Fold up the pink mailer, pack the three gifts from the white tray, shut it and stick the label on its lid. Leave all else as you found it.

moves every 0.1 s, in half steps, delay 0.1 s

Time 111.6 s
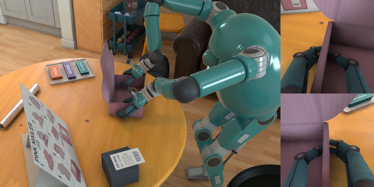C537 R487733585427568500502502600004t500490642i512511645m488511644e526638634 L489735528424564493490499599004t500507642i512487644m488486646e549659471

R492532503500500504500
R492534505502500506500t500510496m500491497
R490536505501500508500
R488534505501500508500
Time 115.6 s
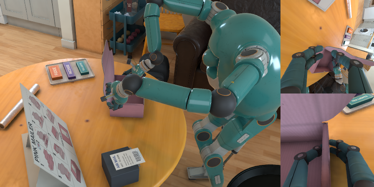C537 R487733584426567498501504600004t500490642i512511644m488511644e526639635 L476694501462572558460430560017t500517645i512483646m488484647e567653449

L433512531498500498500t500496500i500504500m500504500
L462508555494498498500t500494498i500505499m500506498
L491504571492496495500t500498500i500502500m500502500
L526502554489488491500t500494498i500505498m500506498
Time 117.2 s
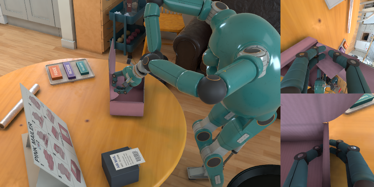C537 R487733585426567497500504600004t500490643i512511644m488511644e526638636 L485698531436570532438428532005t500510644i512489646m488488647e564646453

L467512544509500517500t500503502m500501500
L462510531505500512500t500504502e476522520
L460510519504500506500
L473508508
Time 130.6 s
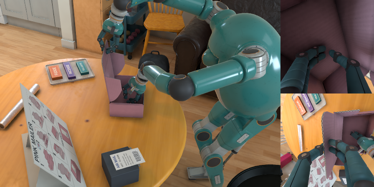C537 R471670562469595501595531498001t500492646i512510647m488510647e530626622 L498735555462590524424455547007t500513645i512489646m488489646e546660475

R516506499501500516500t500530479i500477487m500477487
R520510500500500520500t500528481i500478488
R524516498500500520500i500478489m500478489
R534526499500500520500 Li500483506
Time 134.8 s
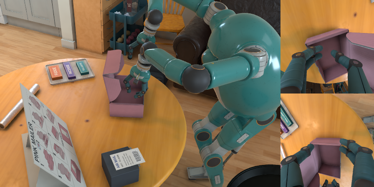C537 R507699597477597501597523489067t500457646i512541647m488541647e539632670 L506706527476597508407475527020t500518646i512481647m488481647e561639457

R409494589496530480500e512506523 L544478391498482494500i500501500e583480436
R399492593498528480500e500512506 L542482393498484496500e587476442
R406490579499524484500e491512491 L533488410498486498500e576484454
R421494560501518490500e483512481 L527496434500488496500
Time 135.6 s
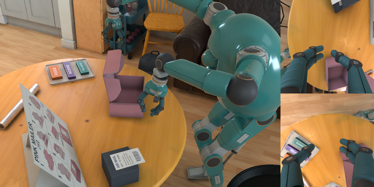C537 R473696628501600499591499458066t500457646i512541647m488541647e536636666 L521700491479598502403479508019t500518645i512483647m488482647e588635440

hold
L500500500
L500500500
hold
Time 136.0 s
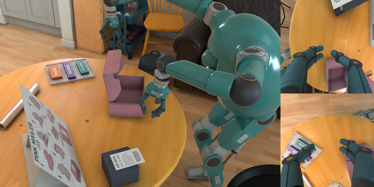C537 R472696628500600500591500457066t500457646i512541647m488541647e536636666 L521700490479598501402479508019t500518645i512483647m488483647e588635440

L502500500
R502500500 L504500500
hold
hold
R500500500 L500500500
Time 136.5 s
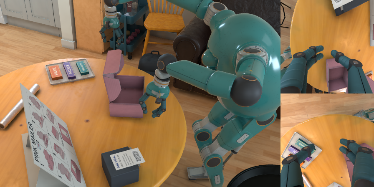C537 R472696628500600500591500457066t500457646i512541647m488541647e536636666 L522700490479598501402479508019t500518645i512483647m488483647e589634440

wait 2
B500498502
B500495504
B500493506
B501490508
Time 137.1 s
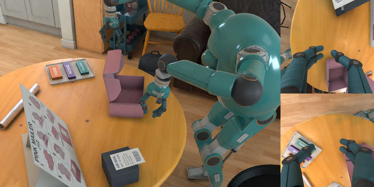C537 R472696628500600500591500458066t500457646i512541647m488541647e535636667 L522700491479598501402479507019t500518645i512483647m488483647e590634441

B501488511
B501485513
B501483515
B501480517
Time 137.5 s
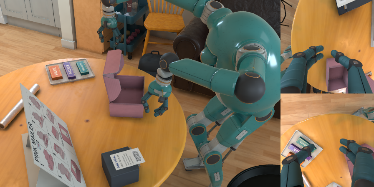C537 R469696628500600500592500462066t500457646i512541647m488541647e530636670 L524700493479598500402479503019t500518645i512483647m488483647e594634446

B501478519
B502476521
B502474523
B502472524
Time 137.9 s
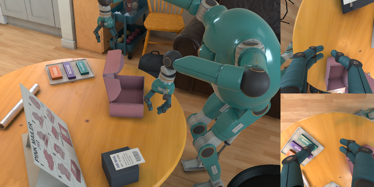C537 R463696628500600500595500468066t500457646i512541647m488541647e522636673 L528700497479598499402479497019t500518645i512483647m488483647e600634454

B502470526
B502469528
B502468529
B503466530
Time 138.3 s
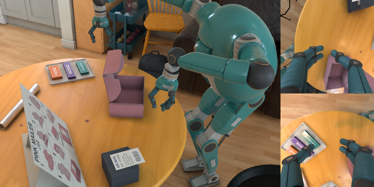C537 R457696627500600500597500476066t500457646i512541647m488541647e511636677 L532700502479598497403479488019t500518645i512483647m488483647e608634465

B503464531
B503463532
B503463532
B503462533
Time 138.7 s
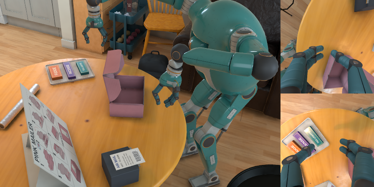C537 R449696626500600500599500486066t500457646i512541647m488541647e499636681 L536700508480598495404479479019t500518645i512483647m488483647e615634479

B503461534
B503461534
B503461534
B503461535
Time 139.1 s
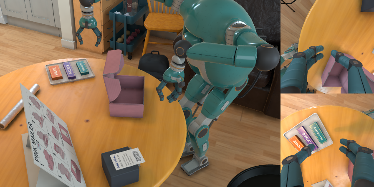C537 R441696623500600500600500496066t500457646i512541647m488541647e484636683 L540700516480598493407479469019t500518645i512483647m488483647e621634495

B503461535
B503461534
B503462533
B503463533
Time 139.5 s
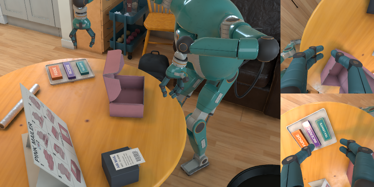C537 R433696620500600500600500507066t500457646i512541647m488541647e470636684 L543700523481598491411479459019t500518645i512483647m488483647e626634511

B503463532
B503464531
B502466530
B502467529
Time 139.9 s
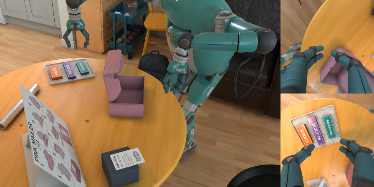C537 R426696616500600500599500516066t500457646i512541647m488541647e457636683 L545700531482598489415479451019t500518645i512483647m488483647e629634527

B502468528
B502470526
B502472525
B502474523
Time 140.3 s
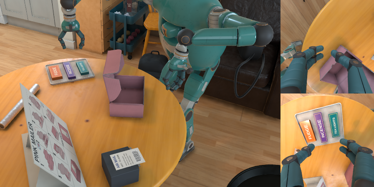C537 R421696612500600500597500524066t500457646i512541647m488541647e446636682 L546700537483598488420479444019t500518645i512483647m488483647e631634540

B502475521
B502477519
B501480518
B501483516
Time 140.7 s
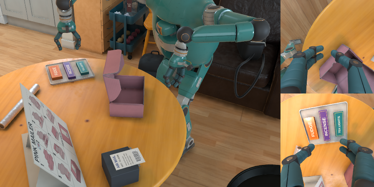C537 R417696609500600500595500530066t500457646i512541647m488541647e438636680 L547700542484598487423479439019t500518645i512483647m488483647e631634550

B501485514
B501487511
B501489509
B500492507
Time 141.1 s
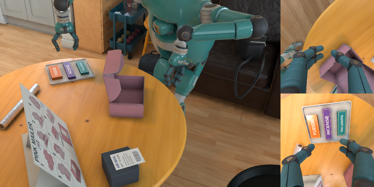C537 R415696607500600500594500534066t500457646i512541647m488541647e433636679 L547700544484598486425479437019t500518645i512483647m488483647e630634556

B500495505
hold
hold
R496506500
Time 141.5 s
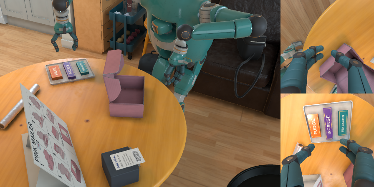C537 R415696606500600500594500535066t500457646i512541647m488541647e432636679 L547700545485598486426479436019t500518645i512483647m488483647e630634557

R478536502500498500500t500501500
R455570507
R445586508500498500500
R445584506500496500500
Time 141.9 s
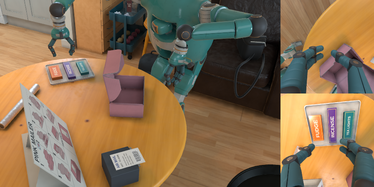C537 R407708607500600500593500536065t500458646i512541647m488541647e431643677 L547700545485598486426479436019t500518645i512483647m488483647e630635557

R449578506500496502500
R455570507500496502500
R470546504
R486522501
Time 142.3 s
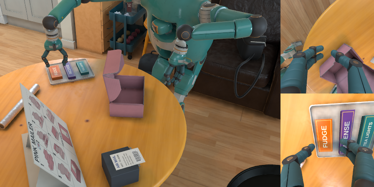C537 R397723609500600500592500538065t500458646i512541647m488541647e432652673 L547700545485598486426479436019t500518645i512483647m488483647e630635557

R496506500
hold
R500500500
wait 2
R500518502500502500500t500502500i500498500m500498500
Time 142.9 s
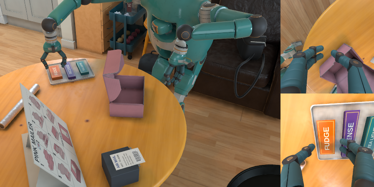C537 R397724609500600500592500538065t500458646i512541647m488541647e432652673 L547700545485598486426479436019t500518645i512483647m488483647e630634557

R500536504500504500500t500506499i500495499m500495499
R500540504t500502500i500498500m500498500
R500534502t500499500i500501500m500501500
R502526500
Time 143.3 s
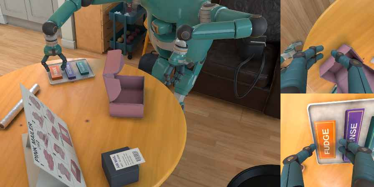C537 R396731609500600500593500536059t500462645i512538646m488538646e432656672 L547700545485598486426479436019t500518645i512483647m488483647e630634557

R502520500
R500512500
hold
Rt500498500
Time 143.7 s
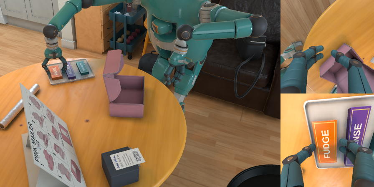C537 R397733609499600500593501536062t500460645i512540646m488540647e432657672 L548700545484598486426479436019t500518645i512483647m488483647e630634557

hold
Rt500504501i500496500m500496500
R502504500t500511501i500488500m500488500
R502502500i500488500m500488500
Rt500503500i500499500m500499500
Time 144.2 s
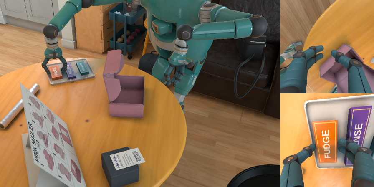C537 R396733609499600500593501536052t500464646i512533647m488533647e432657672 L547700545485598486426479436019t500518645i512483647m488483647e630635557

Rt500508498i500497499m500497499
Rt500515496i500492498m500492498
Rt500517496i500489498m500489498
Rt500518496i500487498m500487498
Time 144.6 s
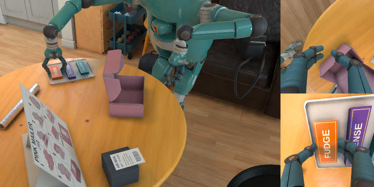C537 R396733609499600500593501536050t500466645i512533646m488533646e432657672 L547700545485598486426479436019t500518645i512483647m488483647e630635557

Rm500486497
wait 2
R500486500
R504470500
R520448500500504500500
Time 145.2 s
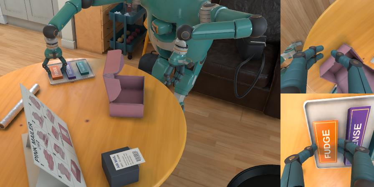C537 R397732609500600500593500537049t500466645i512532647m488533646e432655673 L547700545485598486426479436019t500518645i512483647m488483647e630635557

R544436499500510500500
R582430498498514500500
R614434499500514498500e495440536
R624452501500516498500
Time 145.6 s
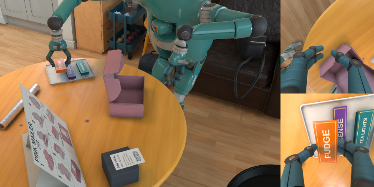C537 R410718609500600500596501529049t500466645i512532647m488533646e430644680 L547700545485598486426479436019t500518645i512483647m488483647e630635557

R624472501500518498500
R624484501500518498500
R626488502500518498500
R628490502502518498500
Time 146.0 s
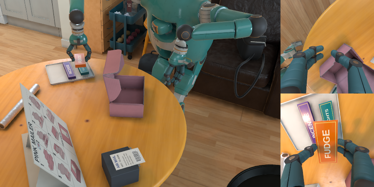C537 R438712609499600499599501517049t500466645i512532647m488533646e430638682 L547700545485598486426479436019t500518645i512483647m488483647e630635557

R630490500502516498500
R631492496500516498500e517482457
R631494496500518498500
R631492494500514500500
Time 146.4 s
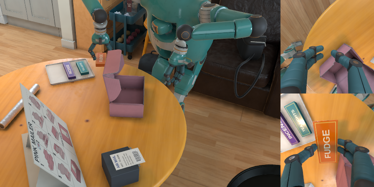C537 R467710609500600500600500504049t500466645i512532647m488533646e435635672 L547700545485598486426479436019t500518645i512483647m488483647e630634557

R629492490500508500500
R626494484500504498500
R621496471e559494414
R609498444e573498407
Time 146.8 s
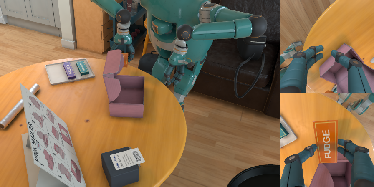C537 R495709606500600500600500498049t500466645i512532647m488533646e445633654 L547700545485598486426479436019t500518645i512483647m488483647e630635557

R593500417e583506408
R570504399500500500500
R545504387
R509506382
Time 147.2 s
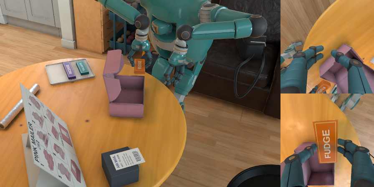C537 R514709587500600501600500498049t500466645i512532647m488533646e464637636 L547700545485598486426479436019t500518645i512483647m488483647e630635557

R477508380
R452508388
R443508405
R456506441
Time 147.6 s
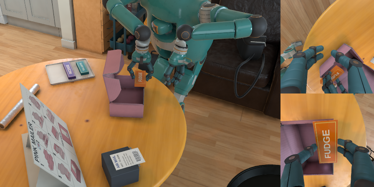C537 R509711563501600502600500498049t500466645i512532647m488533646e477644627 L547700545485598486426479436019t500518645i512483647m488483647e630635557

R476504472
R489500489496500502500
hold
hold
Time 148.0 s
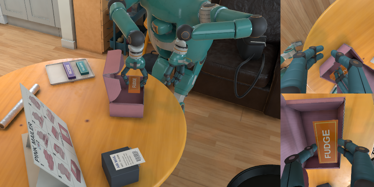C537 R504711557500600500600500498049t500466645i512532647m488533646e479646626 L547700545485598486426479436019t500518645i512483647m488483647e630635557

hold
hold
hold
R476530496500502500500
R461562491500504500500
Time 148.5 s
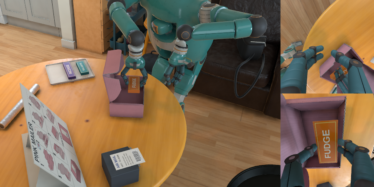C537 R504712556500600500600500498049t500466645i512532647m488533646e479647626 L547700545485598486426479436019t500518645i512483647m488483647e631635557

R470586494
R492588497
R502570500
R500540500
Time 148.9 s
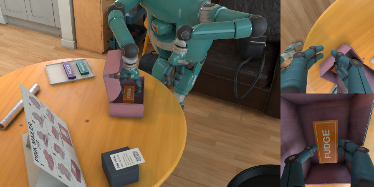C537 R499730555500600500600500496049t500466645i512532647m488533646e480658626 L547700545485598486426479436019t500518645i512483647m488483647e630635557

R500520500
R500512500
hold
hold
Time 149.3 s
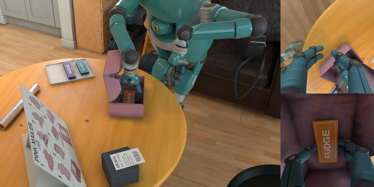C537 R499734555500600500600500496049t500466645i512532647m488533646e481659626 L547700545485598486426479436019t500518645i512483647m488483647e630635557

hold
R500500500
hold
hold
hold
R500500500
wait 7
Rt500514497i500489497m500490498
Rt500505499i500496499m500496499
Rt500499500i500501500m500501500
Rt500498500i500502500m500502500
Rt500497500i500503500m500503500
Rt500497500i500504500m500504500
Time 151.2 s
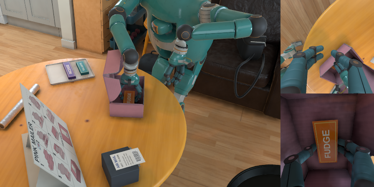C537 R499734555500600500600500496055t500463645i512535646m488535646e480659626 L547700545485598486426479436019t500518645i512483647m488483647e631635557

Rt500497500
Ri500503500
Rt500499500
hold
R500494500
R500454500
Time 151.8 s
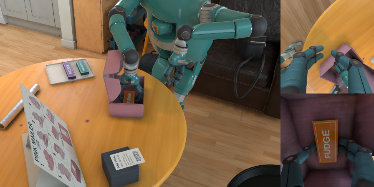C537 R499734555500600500600500496060t500460645i512538646m488538646e480659626 L547700545485598486426479436019t500518645i512483647m488483647e630635557

R506410502
R533398509
R561412521
R560444549
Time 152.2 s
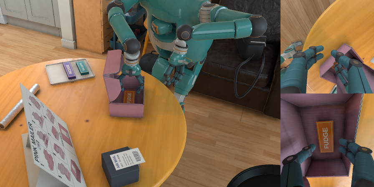C537 R504716557500600499600500496060t500460645i512538646m488538646e479646627 L547700545485598486426479436019t500518645i512483647m488483647e631635557

R546474578
R529490596
R512492611502500498500
R485492617
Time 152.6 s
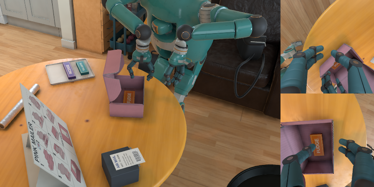C537 R512710574499600499600501496061t500460645i512538646m488538646e466638634 L547700545484598486426479436019t500518645i512483647m488483647e631635557

R451494613
R422498596
R402502571
R388506546
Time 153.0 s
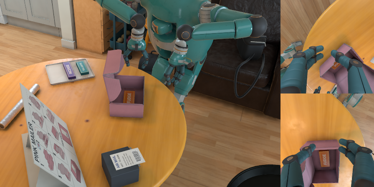C537 R500708597500600499600500497061t500460645i512538646m488538646e447635651 L547700545484598486426479436019t500518645i512483647m488483647e631635557

R378508527
R374508526502494500500e452506577
R375506537502482500500e455502585
R380506549502472500500e459504591
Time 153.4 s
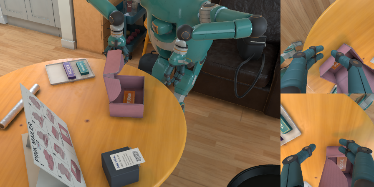C537 R473709604500600499600500500061t500460645i512538646m488538646e435636669 L547700545484598486426479436019t500518645i512483647m488483647e631634557

R381508555502470500500e467506588
R385510555500468500500
R394512552500468502500
R406530547500472502500
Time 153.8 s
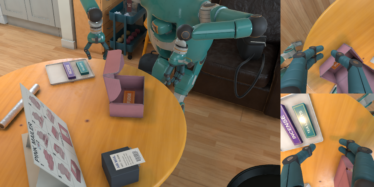C537 R448711616501600500597500523061t500460645i512538646m488538646e429638688 L547700545484598486426479436019t500518645i512483647m488483647e630634557

R421558538500478500500
R444566528502484500500
R469542514500490502500
R490518505
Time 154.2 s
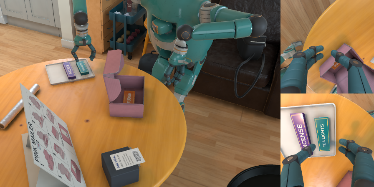C537 R432723623500600500593499538061t500460645i512538646m488538646e427643694 L547700545485598486426479436019t500518645i512483647m488483647e630634557

R498506502
hold
hold
R496518500t500501500i500499500m500499500
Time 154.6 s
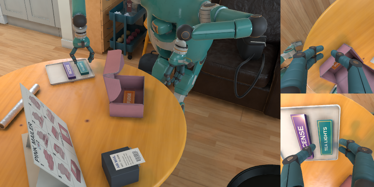C537 R432724624500600500592500539061t500460645i512538646m488538646e427644695 L547700545485598486426479436019t500518645i512483647m488483647e630634557

R494538502t500505500i500496500m500496500
R496540504t500503500i500497500m500497500e498514494
R498532502500502500500t500504500i500497500m500497500e501506492
R500524500t500511498i500492499m500492499
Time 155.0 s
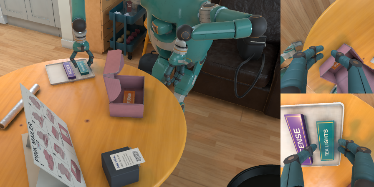C537 R431732624500600500592500538054t500464645i512536646m488535646e427647693 L547700545485598486426479436019t500518645i512483647m488483647e630634557

R500518498500500500500t500503500i500498500m500498500
R502516500t500499500
hold
hold
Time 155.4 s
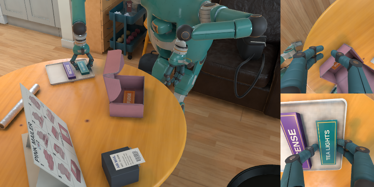C537 R431734624500600500592500538049t500466645i512533646m488532646e427648692 L547700545485598486426479436019t500518645i512483647m488483647e630634557

hold
Rt500503500i500496500m500496500
Rt500511500i500489500m500488500
Ri500489500
Rt500501500i500499500m500499500
Rt500507497i500496498m500496498
